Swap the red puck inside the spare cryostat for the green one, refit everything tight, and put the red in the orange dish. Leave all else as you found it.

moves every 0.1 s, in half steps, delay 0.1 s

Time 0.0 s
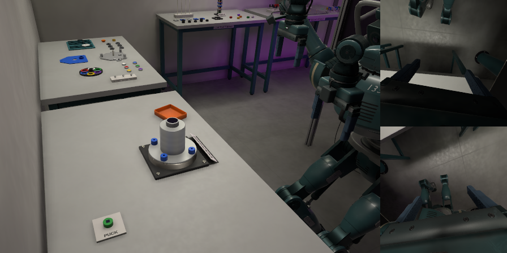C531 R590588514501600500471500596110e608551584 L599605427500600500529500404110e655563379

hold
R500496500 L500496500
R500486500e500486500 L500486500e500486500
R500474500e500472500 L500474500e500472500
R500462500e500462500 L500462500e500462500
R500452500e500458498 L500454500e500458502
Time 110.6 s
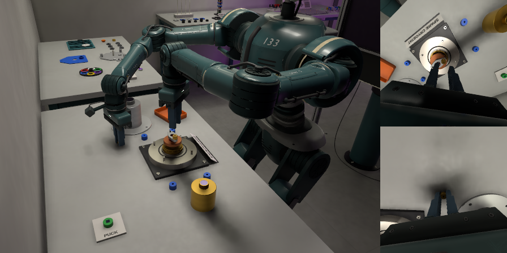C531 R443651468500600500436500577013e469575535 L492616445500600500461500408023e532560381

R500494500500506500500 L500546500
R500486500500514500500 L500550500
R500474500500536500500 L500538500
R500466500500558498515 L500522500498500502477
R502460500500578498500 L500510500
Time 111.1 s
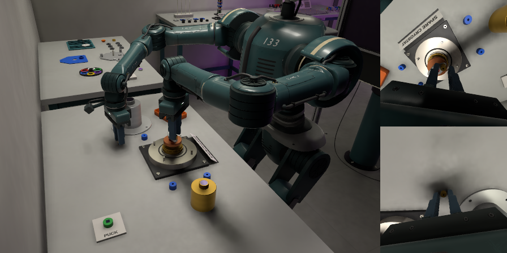C531 R443648468500600500447500585021e469574536 L492626445500600500461500408023e532566381

R502460500500592500500 L500504500500500500500
R500460500500598500500
R500462500500600498500
R500460500500600498500
R500460500500600500500
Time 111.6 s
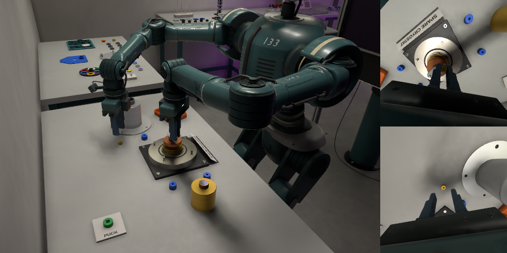C531 R443637468500600500527500596036e469569537 L492627445500600500461500408013e532566381

R500464500500592500500e500476500
R500468500500582498500e500478498
R500476500500562498500e500486498
R500486500500540500500e500492498
R500494500500520500500e500494498
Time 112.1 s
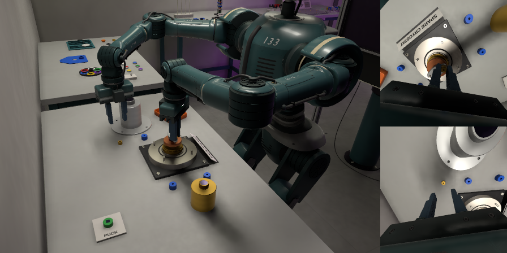C531 R443628468500600500587500549036e469564538 L492627445500600500461500408013e532566381

hold
hold
hold
L500500500500486500500
L500500500500468500500
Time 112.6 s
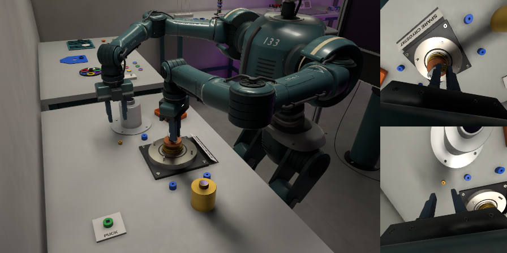C531 R443627468500600500591500541036e469563538 L492627445500600500462500407013e532566381

L500500500500436500500
L500500500500406500500
L500500500500394500500
L500500500500390500500
L500500500500390500500e502494498
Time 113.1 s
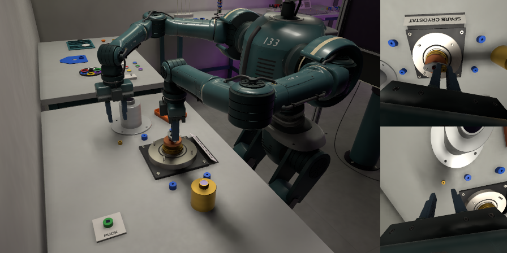C531 R443627468500600500591500541036e469563538 L492627445500600500525500403013e532566381

L500500500500390500500
L500500500500390500500
L500500500500390500500
L500500500500390500500
L500500500500390500500
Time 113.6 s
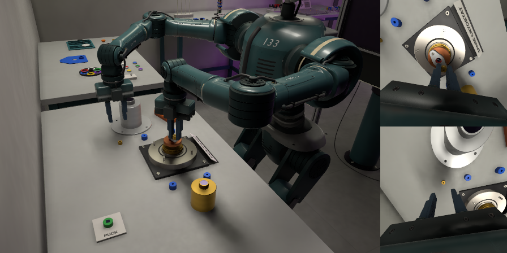C531 R443627468500600500591500541036e469563538 L492627445500600500596500471013e532566381

L500500498500390500500e502492498
L500500498500390500500
L500500500500390500500
L500500500500390500500
L500500500500390498500
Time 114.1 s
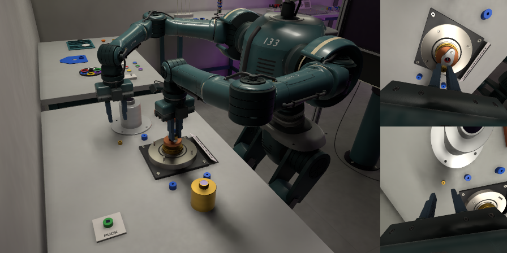C531 R443627468500600500591500541036e469563538 L492627445500600500575500567013e532565381

L500500500500392498500
L500500500500390500500
L500500500500390500500e502492498
L500500500500392500500
L500500500500390500500
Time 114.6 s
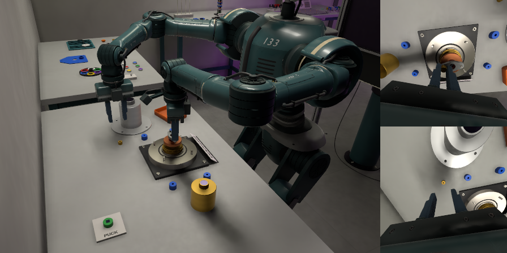C531 R443627468500600500591500541036e469563538 L492627445500600500472500596013e532564381

L500500500500390500500
L500500500500390500500
L500500500500390498500e498490504
L500500500500396498500
L500500500500436500500
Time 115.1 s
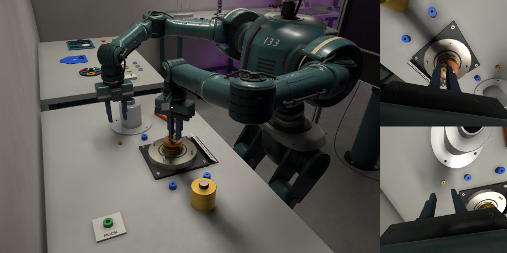C531 R444627468500600500591500541036e469563538 L492627445500600500404500528013e532563382

L500500500500476500500
hold
hold
L500500500500502500510
L500500500500512500508
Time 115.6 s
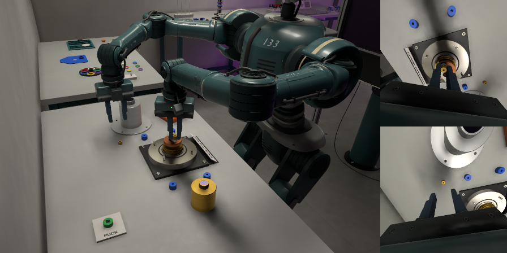C531 R443627468500600500591500541036e469563538 L492627445500600500400500508013e532562382

L500500500500550500500
L500500500500588500500
L500500500500606500500
L500500500500610500500
L500500500500614500500
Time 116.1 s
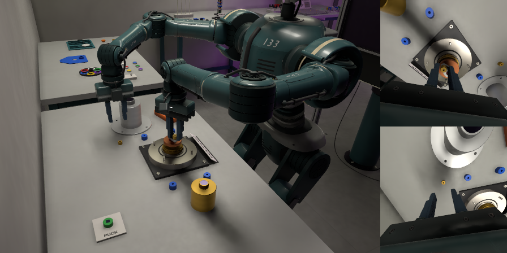C531 R443627468500600500591500541036e469563538 L492627445500600500420500559021e532563382

L500500500500612502500
L500502500500612502500
L500502500500612500500
L500500500500614500500e500498500
L500498500500612500500
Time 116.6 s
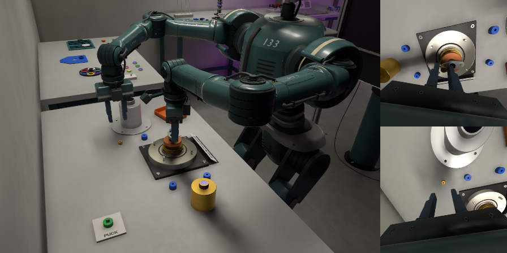C531 R443627468500600500591500541036e469563538 L492627445500600500511500599021e532565382

L500500500500612500500
L500502500500612500500
L498500500502614500500
L500498500500612500500
L500500498500612500500
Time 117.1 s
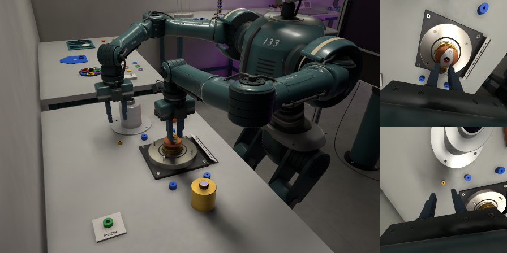C531 R443627468500600500591500541036e469563538 L492627445500600500591500540021e532565381

L500500500500612500500
L500500500500612500500
L500500500500612500500e500496500
L500500500500614500500
L500500500500612500500
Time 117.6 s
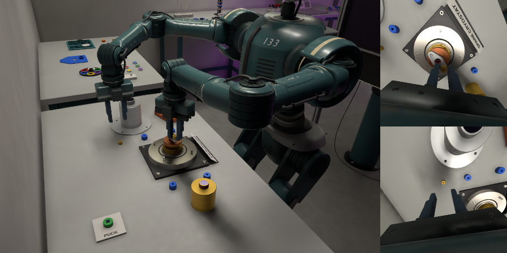C531 R443627468500600500591500541036e469563538 L492627445500600500581500441021e532566381

L500502500500612500500
L500500500500612500500
L500500500500612500500
L500500500500604500500
L500500500500564500500
